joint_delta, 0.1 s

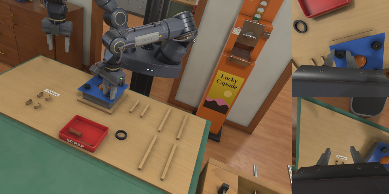R joints 45 23 45 95 -39 72 -1, 447 -341 164, 0 0 -100, -22 98 0, 59. L joints -15 70 33 50 -49 81 -166, 584 -62 92, 0 0 -100, -53 -85 0, 33. Torso joints 537. Base. Camera 1283 116 634, -81 -3 -59, -17 97 18

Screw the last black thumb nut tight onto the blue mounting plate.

L495498489498511498569505 B500500500
